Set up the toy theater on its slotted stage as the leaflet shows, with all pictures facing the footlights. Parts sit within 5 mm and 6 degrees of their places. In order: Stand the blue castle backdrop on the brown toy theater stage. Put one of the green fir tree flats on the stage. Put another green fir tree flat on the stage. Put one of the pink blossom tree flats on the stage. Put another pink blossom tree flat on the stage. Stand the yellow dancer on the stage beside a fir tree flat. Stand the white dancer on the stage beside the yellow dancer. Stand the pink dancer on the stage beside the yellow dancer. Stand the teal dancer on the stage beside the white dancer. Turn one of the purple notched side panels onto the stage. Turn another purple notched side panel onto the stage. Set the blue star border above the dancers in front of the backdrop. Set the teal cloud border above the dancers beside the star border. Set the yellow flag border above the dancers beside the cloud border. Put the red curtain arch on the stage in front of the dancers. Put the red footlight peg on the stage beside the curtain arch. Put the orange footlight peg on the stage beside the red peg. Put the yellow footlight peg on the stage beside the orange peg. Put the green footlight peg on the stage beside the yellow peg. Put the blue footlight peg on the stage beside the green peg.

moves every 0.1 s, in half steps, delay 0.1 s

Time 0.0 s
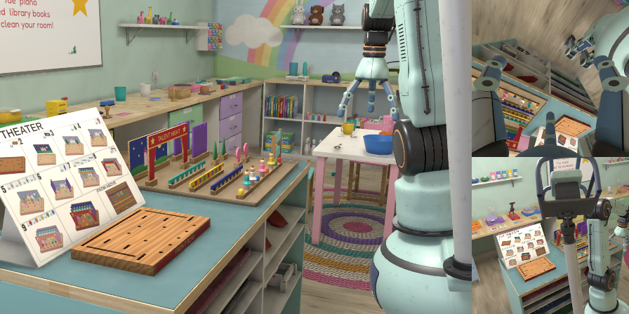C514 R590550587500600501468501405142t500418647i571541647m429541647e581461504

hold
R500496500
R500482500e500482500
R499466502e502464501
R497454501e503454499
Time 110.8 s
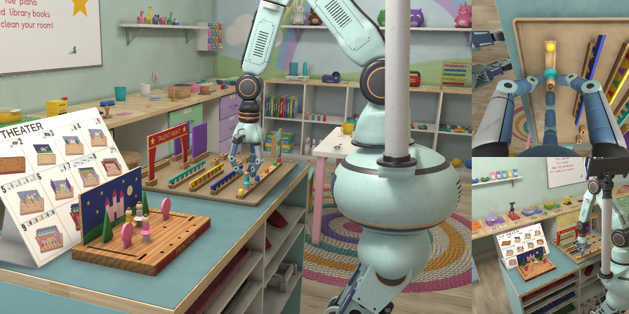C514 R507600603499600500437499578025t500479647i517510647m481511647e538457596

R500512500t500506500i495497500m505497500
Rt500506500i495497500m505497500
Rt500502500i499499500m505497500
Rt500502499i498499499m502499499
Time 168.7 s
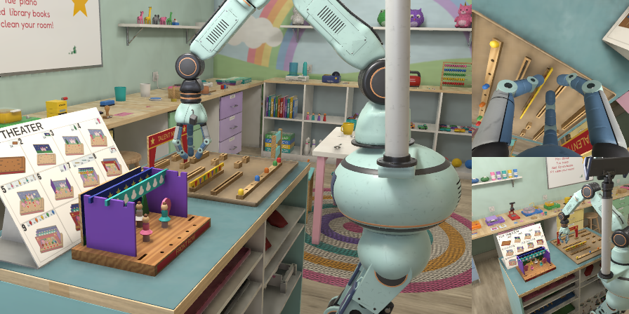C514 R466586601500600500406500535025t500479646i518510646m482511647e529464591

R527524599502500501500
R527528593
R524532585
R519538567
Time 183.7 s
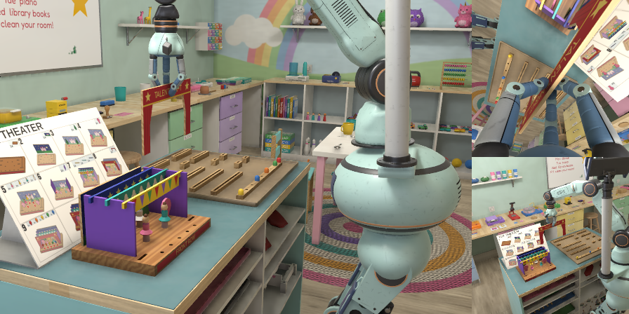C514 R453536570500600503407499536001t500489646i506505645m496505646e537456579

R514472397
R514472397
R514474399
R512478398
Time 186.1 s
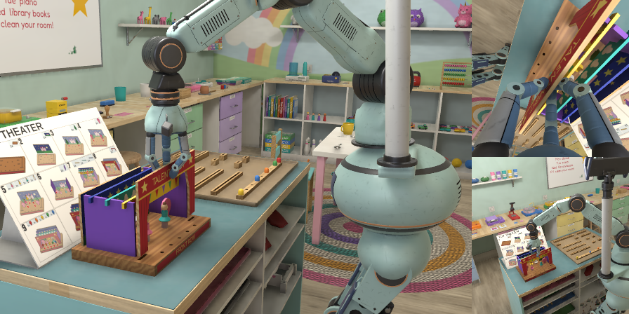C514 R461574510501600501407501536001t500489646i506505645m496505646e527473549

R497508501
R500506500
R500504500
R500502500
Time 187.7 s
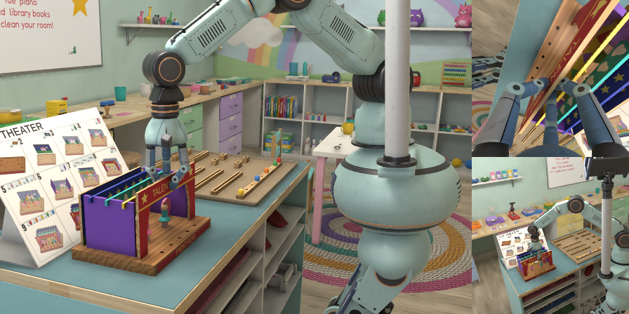C514 R461581511502600499407502536001t500489646i506505645m496505646e525475549

hold
Rt500518490i480487485m519487484
Rt500506497i493495496m507495496
Rt500499500i501500500m499500500
Rt500497500i503502500m498501500
Rt500496500i504502500m496502500
Rt500492499i508504500m491504500
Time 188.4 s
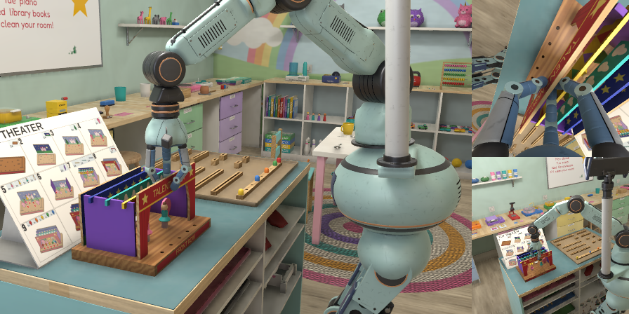C514 R461581511502600499407502536006t500486647i508506646m493506646e525475549

Rm489504500
Rt500497500i506502501m492503501
R500498500
R500484500t500502500m499500500
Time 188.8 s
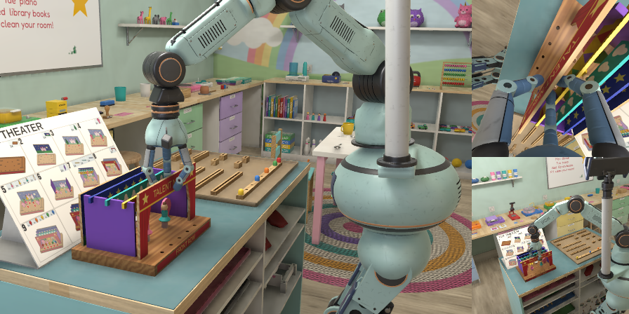C514 R461581511502600499407502536022t500479646i515509646m484510647e525476549

R500466500t500501500
R501446503
R506432511
R517438540500498500500
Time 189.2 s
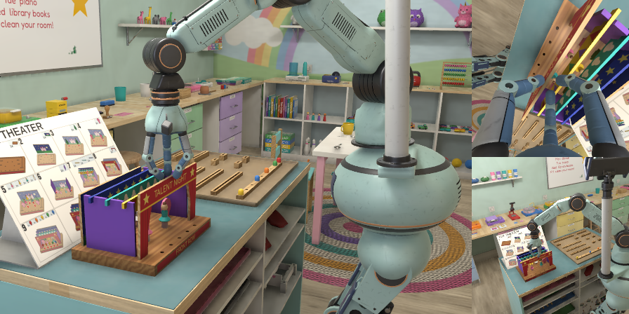C514 R461572512501600498407502536022t500480647i516509647m483510646e527472550

R531454570
R540478589500498500500
R545498598500496500500
R545512598501496498500
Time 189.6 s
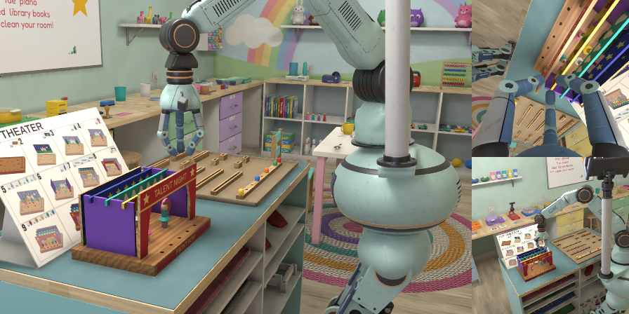C514 R468564527501600498406501535022t500480647i516509647m483510646e535461559

R545518598503496499500
R545520598503496499500
R545518598503496499500
R545518598500496500500
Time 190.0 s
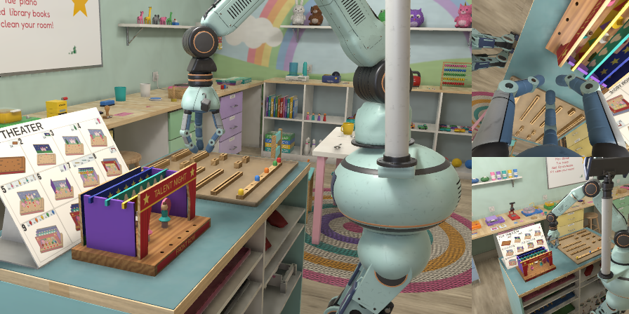C514 R478568549501600499405501531022t500480647i516509647m483510646e542453570

R543518597500496500500
R543518597503496499500
R543518597503496499500
R545520598502494501500
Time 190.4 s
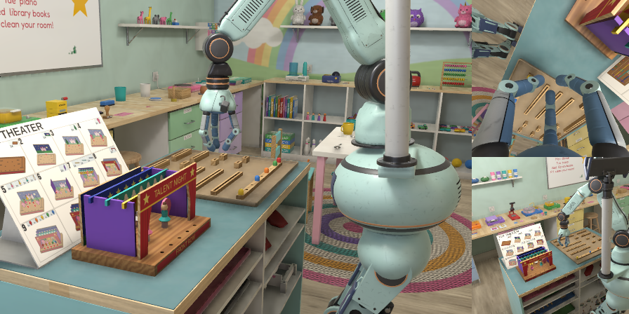C514 R487572571501600499404501528022t500480647i516509647m483510646e547449579

R543518597502494501500
R544518595503496499500
R543518597503496499500
R543518597502494501500
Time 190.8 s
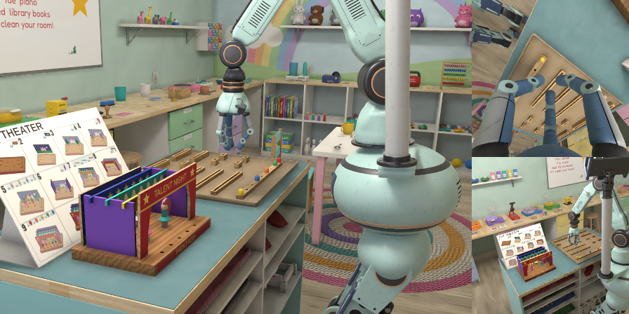C514 R497577592501600500403501525022t500480647i516509647m483510646e551447587

R545518598502494501500
R544518595
R543518597503496499500
R542518599503494499500
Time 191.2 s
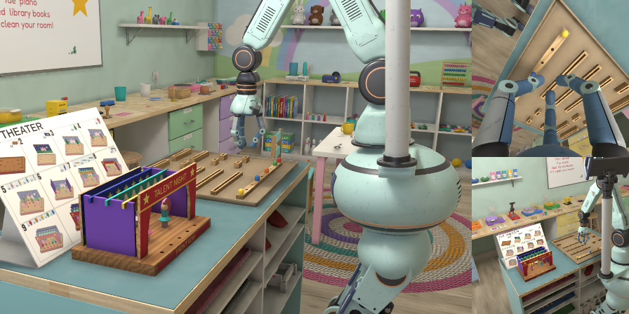C514 R506581614500600500402500521022t500480647i516509647m483510646e553447596

R543518597502494501500
R543518597502496501500
R542518599503496499500
R542518599503496499500
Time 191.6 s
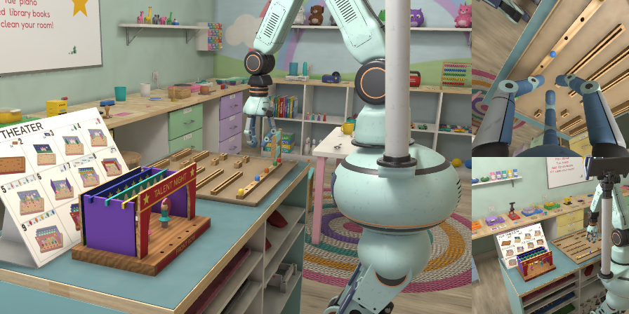C514 R516585636499600500401499517022t500480647i516509647m483510646e554449606

R544518600500496500500
R542518599502496501500
R542518599503496499500
R542518599503496499500
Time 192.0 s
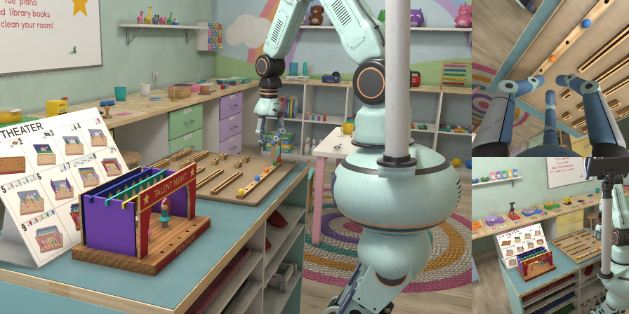C514 R526588657499600501401499514022t500480647i516509647m483510646e556453618

R541520596
R538526588502498501500
R534532578
R526538561503498499500
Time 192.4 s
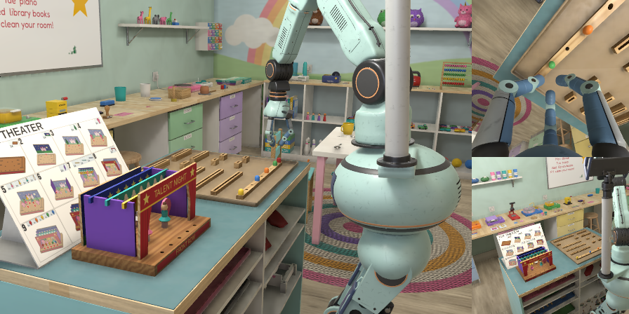C514 R535593678499600501401499512022t500480647i516509647m483510646e558459631

R517542542
R508540521
R503532508
R500518500
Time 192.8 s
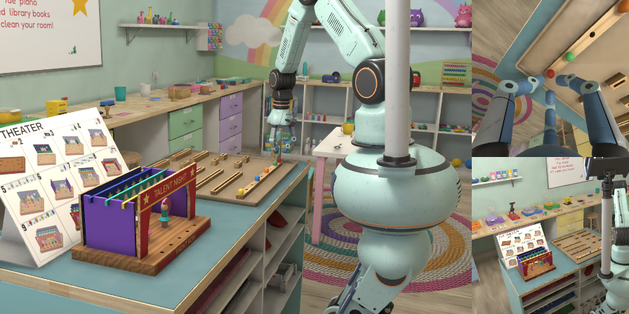C514 R538602686500600502401499511022t500480647i516509647m483510646e558466640

hold
hold
hold
R499514502500498500500
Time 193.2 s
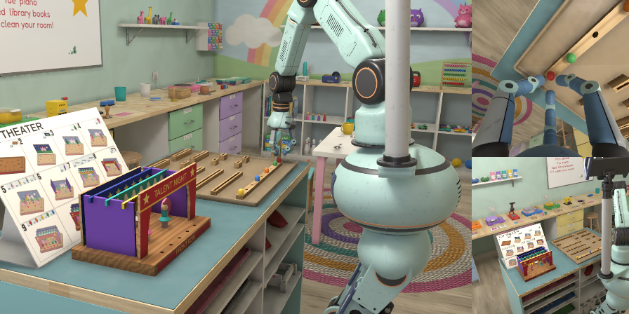C514 R538604685500600502401499511022t500480647i516509647m483510646e557468641

R499528502497498501500
R498528499
R500524500
R500514500
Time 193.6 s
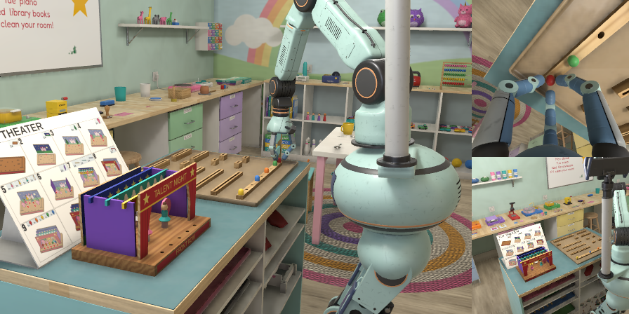C514 R538609686499600501401499510022t500480647i516509647m483510646e556471644

hold
hold
Rt500505500i496498500m504498500
hold
Rt500505500i496497500m504498500
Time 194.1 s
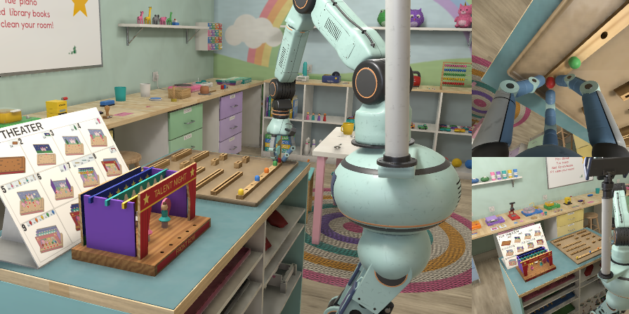C514 R538610686499600501401499510018t500483647i515509647m485509646e556472645

Ri498499500m504498500
Rt500499500i500500499m504498500
Rt500499499i500500499m504497500
Rm504497500
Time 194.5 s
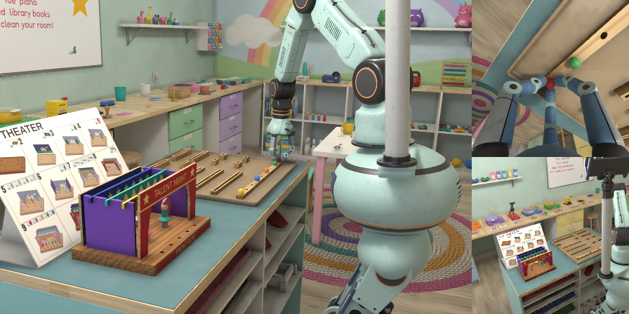C514 R538610686499600501401499510014t500484647i514508647m489507647e556472645

Rt500504499i496498499m502498499
Rt500507498i493496497m505497497
Rt500506498i494496497m503499497
Rt500504498m504498497
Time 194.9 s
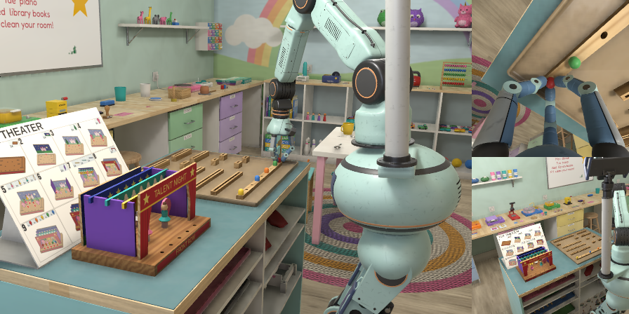C514 R538610686499600501401499510011t500485647i513508647m490505647e556472645

hold
R500496500m504498498
R500484500501500498500
R500468496
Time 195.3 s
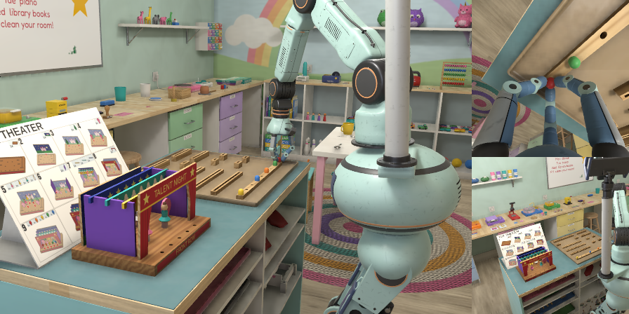C514 R538609686499600501401499510011t500485646i513508646m490505646e556472645

R495454481502500501500
R488448462
R478458436
R469472412499500502500
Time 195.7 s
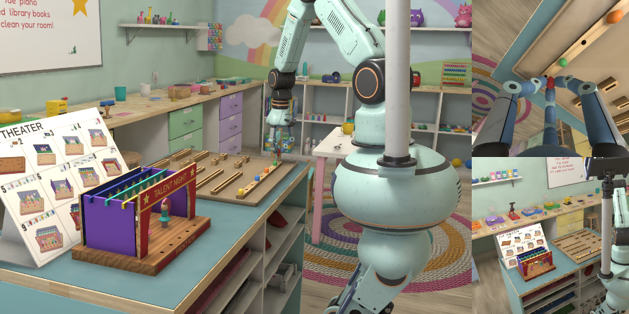C514 R536599680499600502401499510011t500485646i513508646m490505646e557465638

R465486400500500504500
R464494397
R464498397500498504500
R463500399t500505498i494495497m505499498
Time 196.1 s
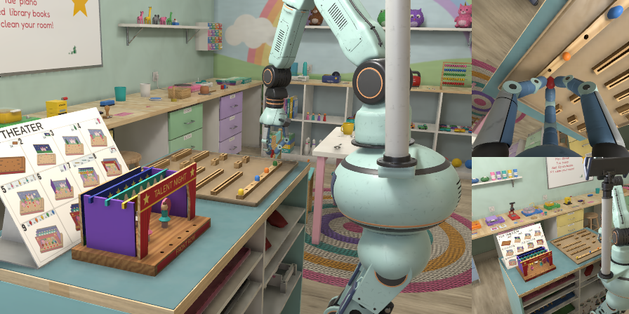C514 R528596658497600503401496510011t500485646i513508646m490505646e554457625

R465500400500500504500i494494496m506499497
R464500397500500504500t500506498m506498497
R463498399500500504500i493494496
R463498399500500504500
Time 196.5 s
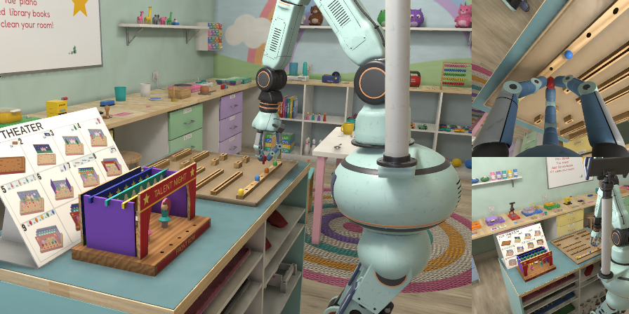C514 R520597635494600504401493509011t500485646i513508646m491506646e550454614

R462498396499500506500
R462498396499500506500
R462498398500500504500
R460498395502500505500
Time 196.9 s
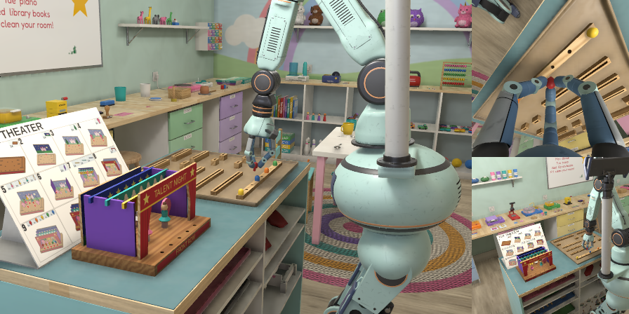C514 R512596613490599505401489510011t500486647i513508646m491506646e546452601

R463500394501500507500
R466502393499500506500
R466502398499500506500
R463500399501500507500
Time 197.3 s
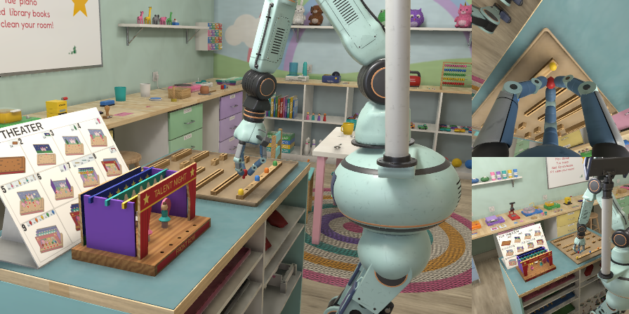C514 R504596590486599506401485509011t500486647i513508646m491506646e542452588

R463500399
R463500399500502504500t500505498i494495497m504499498
R462498398499502506500t500504498
R463498399501500507500i495496498m503500499
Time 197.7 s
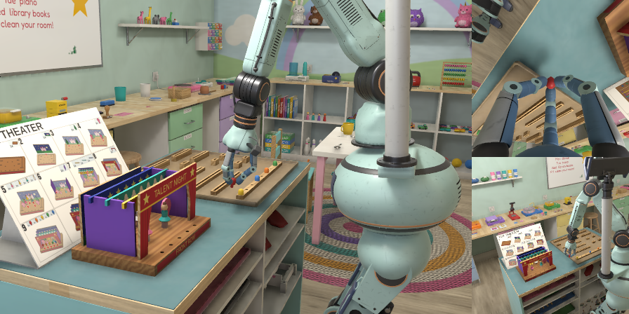C514 R495595567482598508402481509011t500486647i513508646m491506646e540454575

R463498399501498507500i494495497m504499499
R462498398m503499499
R462498398500500504500
R462498398499500506500
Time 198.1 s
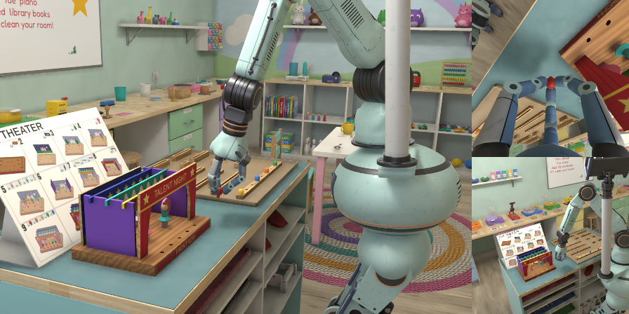C514 R487595544478597509403477508011t500486646i513508647m491507646e538458562

R462498398499500506500
R462496398500500504500
R462496396502500505500
R462498396
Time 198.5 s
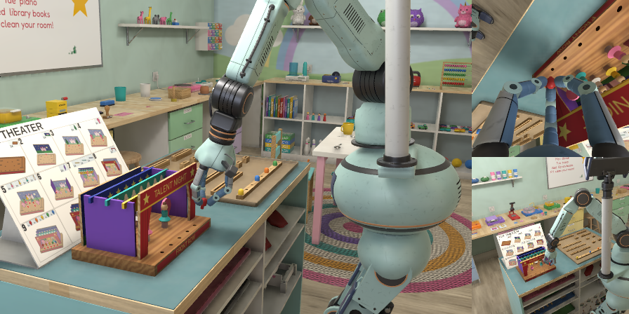C514 R479594522475596510404474509011t500486646i513508647m491506646e536464550

R462498398500500504500
R461500400500500504500
R459508408500498504500
R459516419498498504500
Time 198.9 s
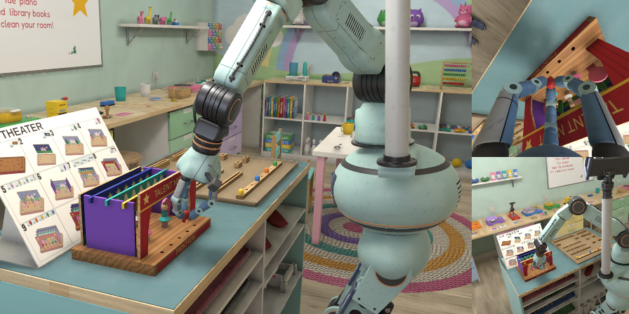C514 R471594499472595511405471508011t500486646i513508647m491506646e534473537

R464530443498500504500i493495496m504498498
R468538469t500505498i492495496
R477536488i492494496m505498497
R485530500i493495496m504498498
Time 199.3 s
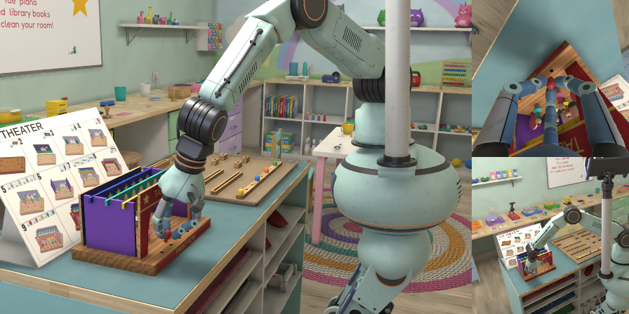C514 R463600488471595511405470508011t500486646i513508646m490506646e530486529

R492516503t500504498i494495497m503499498
Ri495495497
hold
Rm503499499
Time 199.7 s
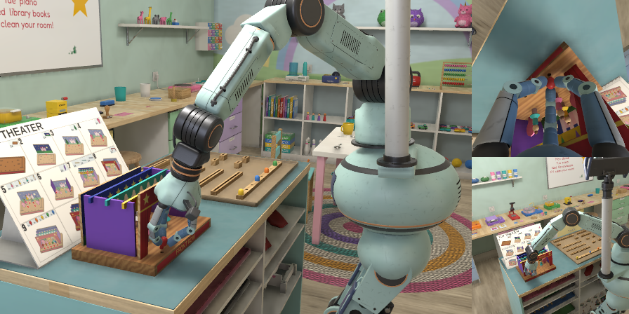C514 R462603489470595511405469508011t500485646i513508646m490506646e529489529

R502502501
R503504499
R503506499502500501500
hold
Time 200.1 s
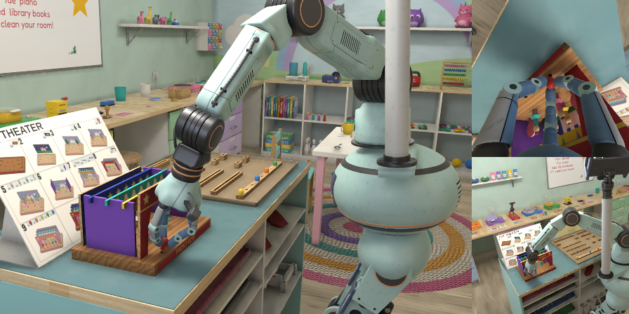C514 R462604489470595511405469508011t500485646i513508646m490506646e529489529

R502504501
R500506500
R500506500
R500506500
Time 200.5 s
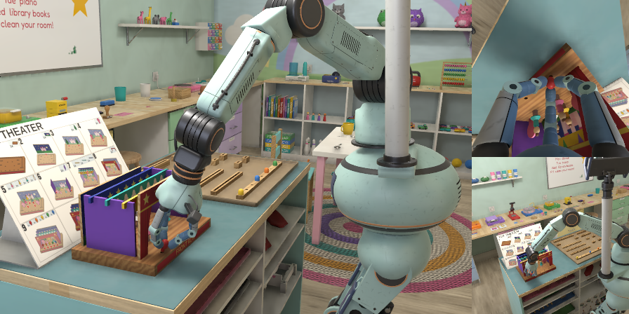C514 R462605489470595511405469508011t500485646i513508646m490506646e529490528

R500506500
R497506501
R495506502
R492506503
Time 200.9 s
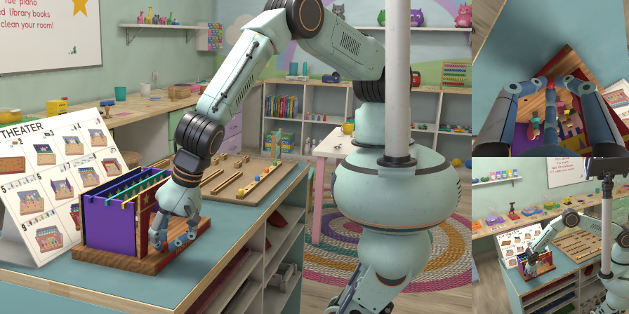C514 R462606489470595511405469508011t500486646i513508646m490506646e528491528

R492506503
Rt500503499i494498498m505497498
hold
hold
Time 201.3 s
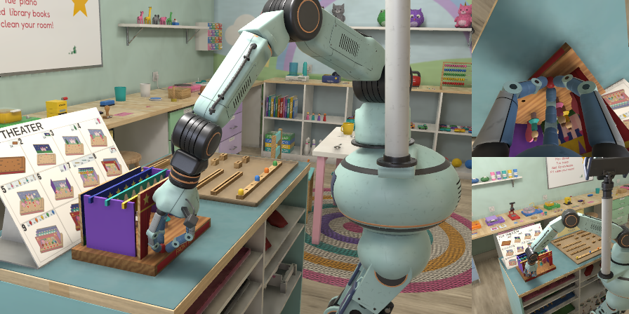C514 R461607489470595511405469508010t500486646i512507646m491507647e527492528

Rt500502499i498499499m501499499
Rt500500499i501499500m499501500
Rt500498500i503500500m497502500
Rt500496500i504501500m496503500
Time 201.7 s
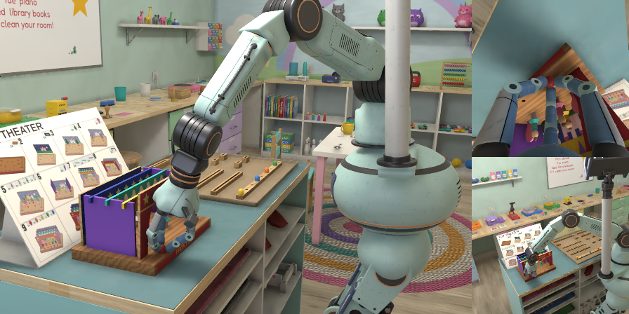C514 R461607489470595511405469508012t500485646i513508646m490507646e527492528

hold
hold
Ri500499500
Rt500498501i500499500
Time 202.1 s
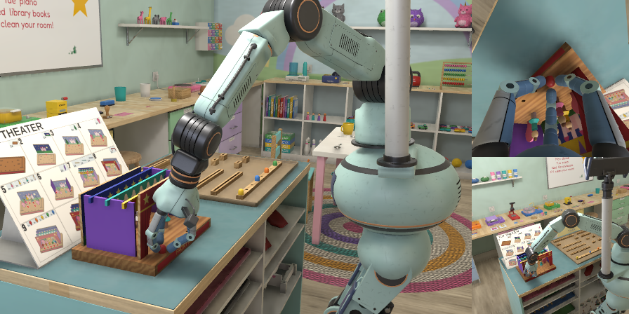C514 R461607489470595511405469508018t500483646i516509646m487509646e527492528

R503492499
R508480497t500498501
R517462501i500501500m497501500
R528448510498502499500
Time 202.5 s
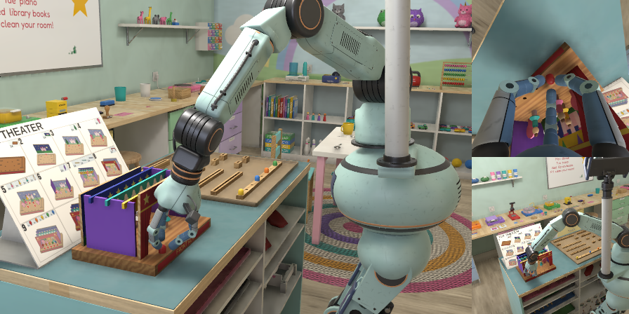C514 R462604489470595511405469508019t500481647i516508646m487510646e528490528

R538446532499504497500m497500500
R545458561499506497500
R544474585497506497500
R541486596498508495500
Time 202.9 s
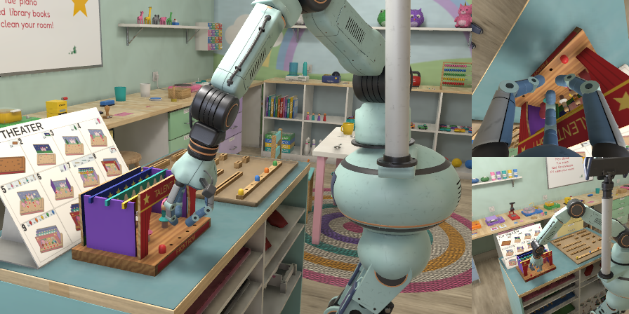C514 R471594498471595511405470511021t500481647i516509646m484510646e533477534

R537496599498508495500
R535502600498508495500
R536506603499510493500
R536506603499510493500
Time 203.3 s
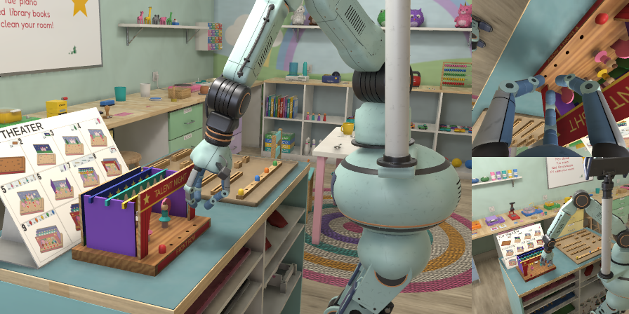C514 R479593521475596510405474518021t500481647i516509646m484510646e536465546

R536504603498510495500
R537502601498512495500
R537504601496512494500
R535504600496510494500
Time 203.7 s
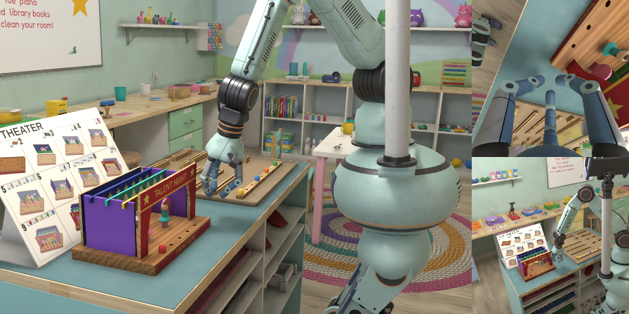C514 R487594543480597509406478526021t500481647i516509646m484510646e537459558

R535504600499512493500
R536502603499512493500
R535502600496512494500
R535504600496512494500
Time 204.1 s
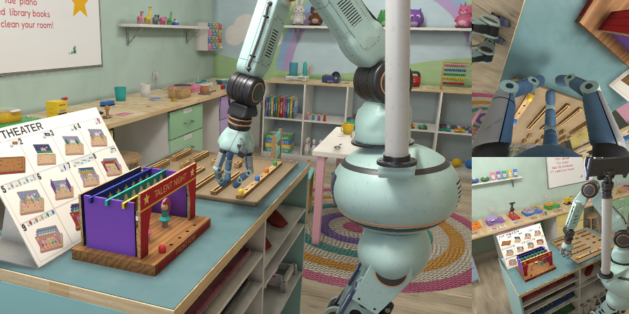C514 R495595566485599508408483534021t500481647i516509646m484510646e539455571

R535502600498510495500
R536502603498510495500
R536502603498512495500
R535502600499512493500
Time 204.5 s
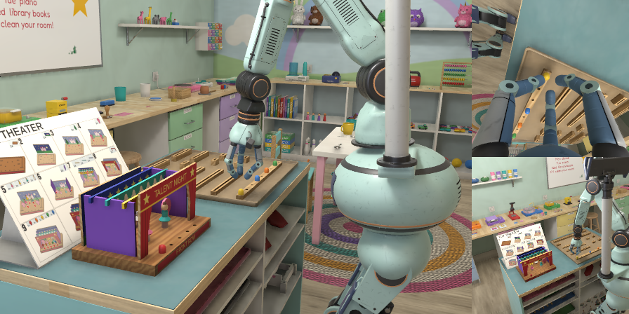C514 R503596588489599506410488542021t500481647i516509646m484510646e540453584

R533500599499510493500
R532500601498510495500
R534502602498510495500
R536502603498508495500
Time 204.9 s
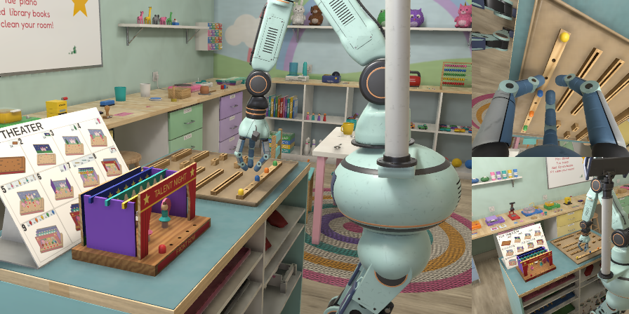C514 R510596610494600505414492550021t500481647i516509646m483510646e543453597

R534500602498508495500
R534500602498508495500
R534502598500506496500
R533506591500506496500
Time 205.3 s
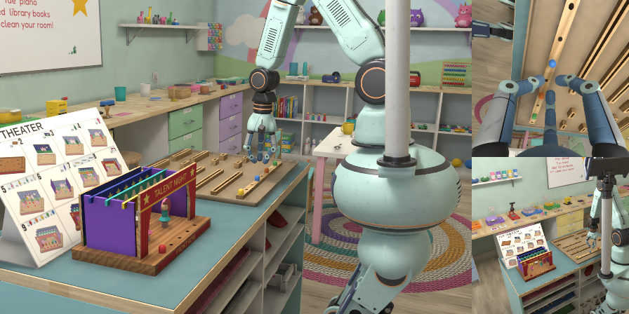C514 R518597633497600502417497556021t500481647i516509646m483510646e547454610

R527512579
R520518563501504498500
R515524541
R506528520
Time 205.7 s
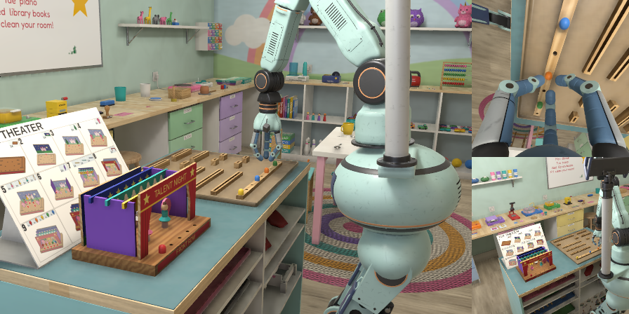C514 R524600649499600502419498559021t500481647i516509646m483510646e549458620

R501522507
R502510501
hold
hold
